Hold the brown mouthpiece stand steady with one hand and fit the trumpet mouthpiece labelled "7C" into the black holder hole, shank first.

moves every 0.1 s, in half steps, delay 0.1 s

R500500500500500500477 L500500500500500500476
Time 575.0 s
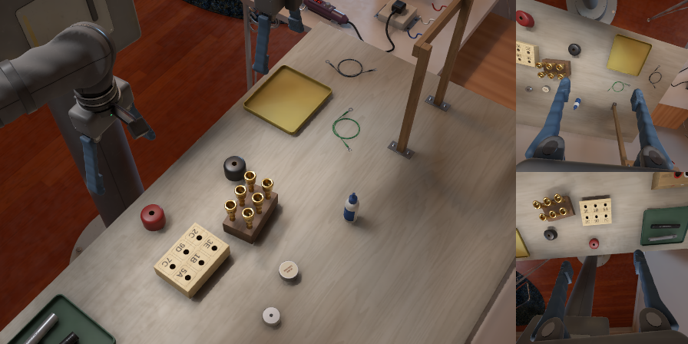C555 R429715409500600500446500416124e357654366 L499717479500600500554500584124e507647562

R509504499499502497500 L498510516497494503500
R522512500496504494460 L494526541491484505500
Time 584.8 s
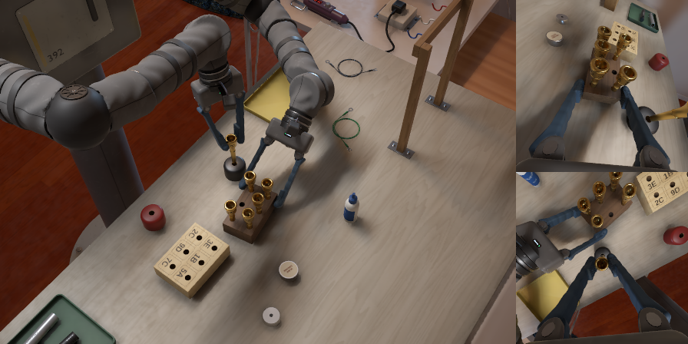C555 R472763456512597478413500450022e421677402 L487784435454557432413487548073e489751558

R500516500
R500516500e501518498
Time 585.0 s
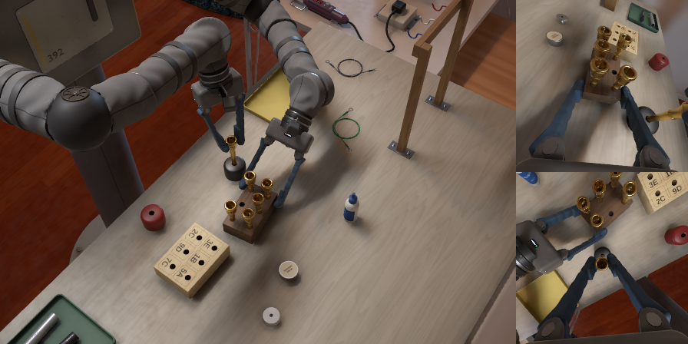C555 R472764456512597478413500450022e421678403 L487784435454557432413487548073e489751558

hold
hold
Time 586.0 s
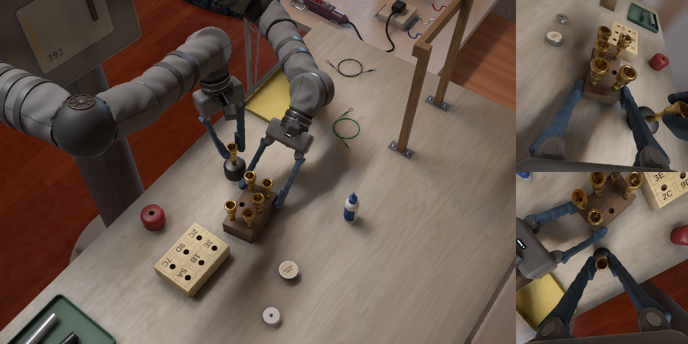C555 R472771456512597478413500450022e421683403 L487784435454557432413487548073e489751558

hold
hold
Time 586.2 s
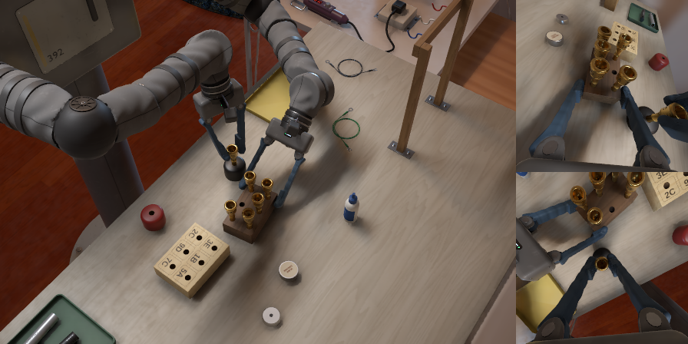C555 R472772456512597478413500450022e421684403 L487784435454557432413487548073e489751558

hold
R500504500500500500534
R500498500 L500504500502500501527
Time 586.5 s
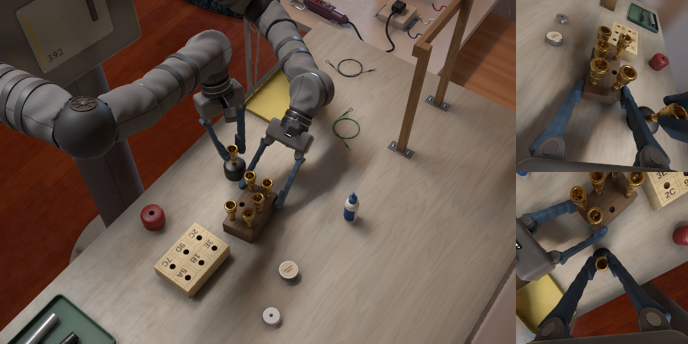C555 R472772456512597478413500450022e421684403 L487784435454557432413487548073e489751558

R500476500
R500448500 L501500503
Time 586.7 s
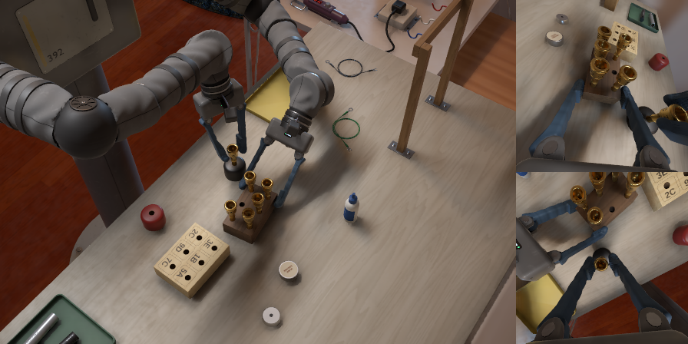C555 R472771456512597478413500450054e421683403 L487784435454557432413487548073e489751558

R500414500 L509488514
R500392500 L520466530
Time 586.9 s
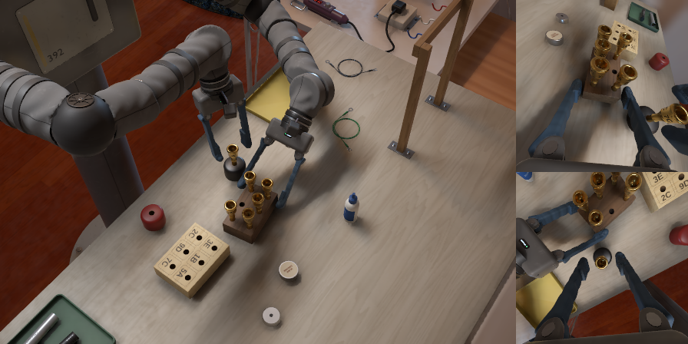C555 R473765456513597478413500450056e421679403 L487784435454557432413486548100e490751558

R500386500e485430494 L536444551
R498396499 L545428565
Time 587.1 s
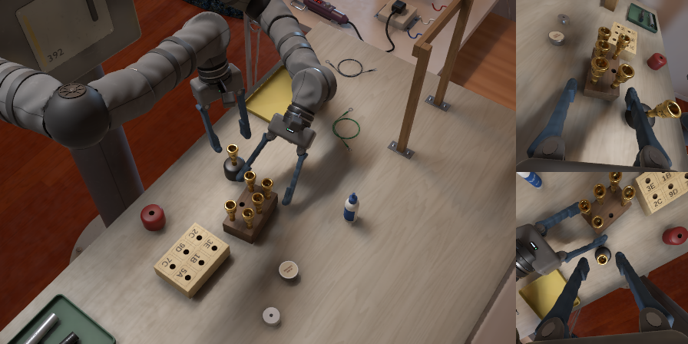C555 R473756456513597478413500450056e420673402 L490781439454557432413486548100e491748561

R498430499 L547424571
R500462500 L541430564
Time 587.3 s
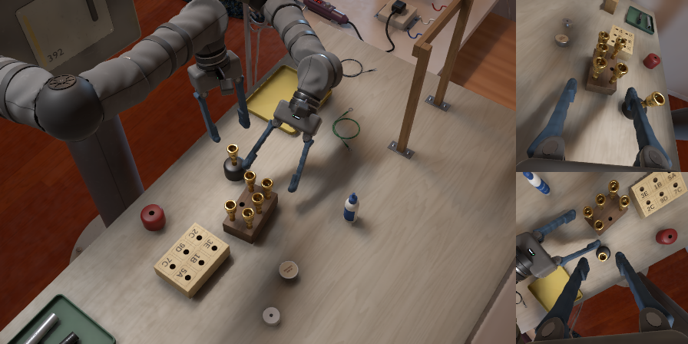C555 R472749456513597478413500450056e419669402 L494774444454557432413486547100e493744566

R500486500 L528452543
hold
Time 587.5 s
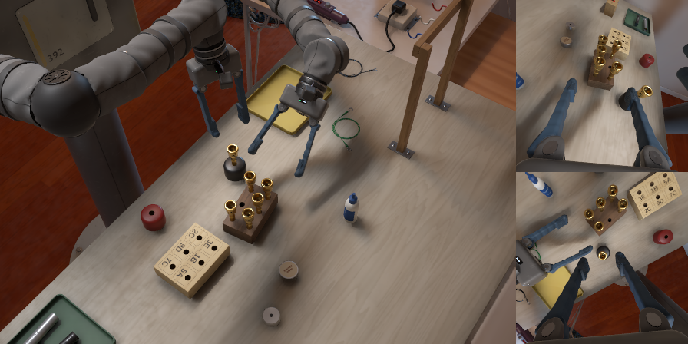C555 R472747456513597478413500450056e419668402 L497769449454557432413486547100e494740570

hold
hold
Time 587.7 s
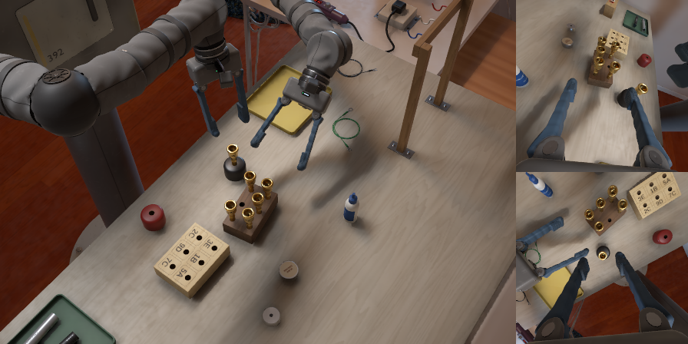C555 R472747456512597478413500450056e419668402 L497768450454557432413486548100e495739571

hold
L502500501
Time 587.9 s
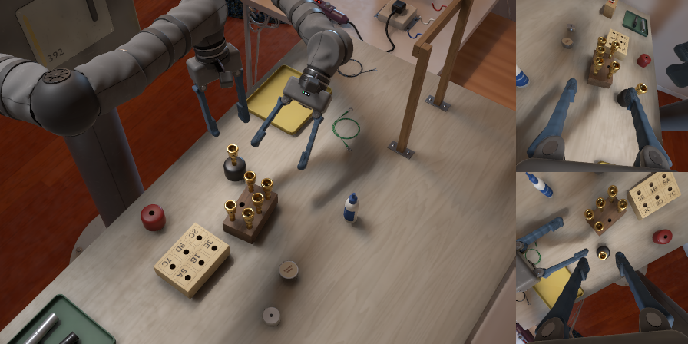C555 R472747456512597478413500450056e419667402 L497768450454557432413486548100e495739571

hold
hold
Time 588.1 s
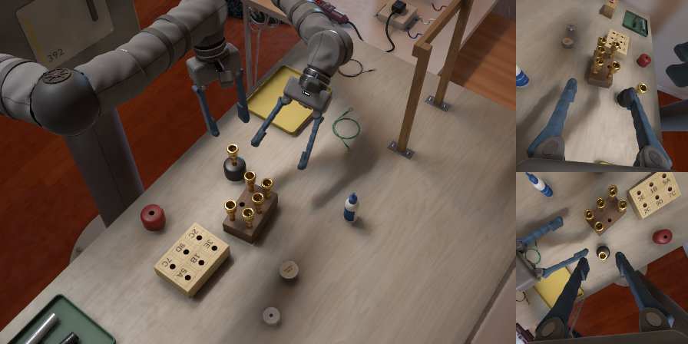C555 R472747456512597478413500450056e419667402 L497768450454557432413486548100e495739571

hold
hold
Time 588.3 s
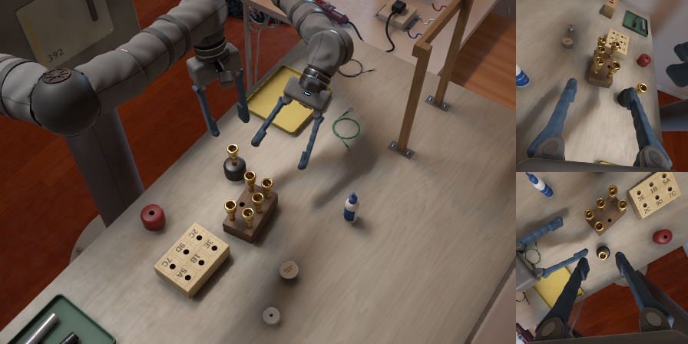C555 R472747456512597478413500450056e419667402 L497768450454557432413486548100e495739571

hold
hold
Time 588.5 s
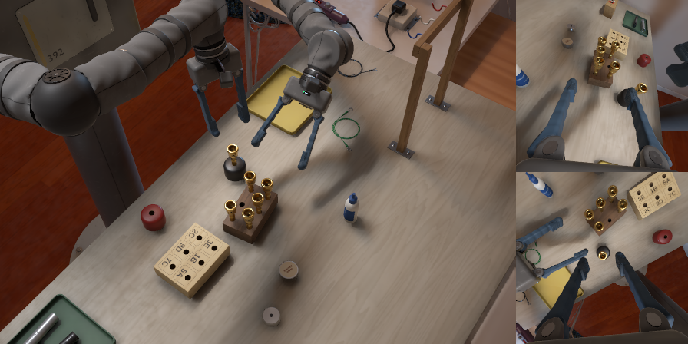C555 R472747456512597478413500450056e419667402 L497768450454557432413486548100e495739571

done
